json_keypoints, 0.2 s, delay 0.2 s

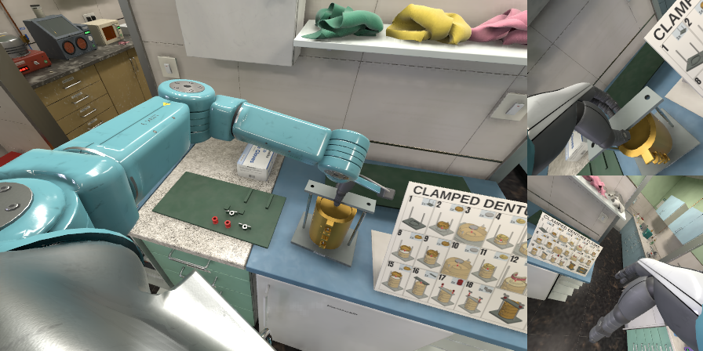R 252 -468 548, 0 0 -100, 100 1 0, 96, tips 15 -12 123, 21 106 124, 4 106 125. L 500 152 206, 0 0 -100, -97 -24 0, 34, tips 16 -21 124, 23 -70 125, 6 -70 125. Base. Head 40 44. Camera 86 53 640, 55 46 -70, 64 -77 0
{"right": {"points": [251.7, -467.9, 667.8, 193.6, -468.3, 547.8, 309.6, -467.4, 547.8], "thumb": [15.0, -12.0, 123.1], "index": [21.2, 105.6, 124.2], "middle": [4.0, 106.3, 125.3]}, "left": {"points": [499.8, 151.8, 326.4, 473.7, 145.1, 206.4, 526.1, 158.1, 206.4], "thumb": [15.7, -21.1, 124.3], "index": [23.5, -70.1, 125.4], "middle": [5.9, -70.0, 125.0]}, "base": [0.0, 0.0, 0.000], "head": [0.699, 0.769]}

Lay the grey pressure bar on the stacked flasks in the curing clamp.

{"right": {"points": [251.1, -467.7, 668.0, 193.1, -468.2, 548.0, 309.1, -467.2, 548.0]}, "left": {"points": [499.5, 150.8, 323.3, 480.0, 146.7, 203.4, 518.0, 156.0, 203.3], "thumb": [18.3, -51.0, 115.1], "index": [22.5, -54.7, 121.3], "middle": [5.5, -55.8, 119.9]}, "base": [0.1, 0.0, 0.000]}
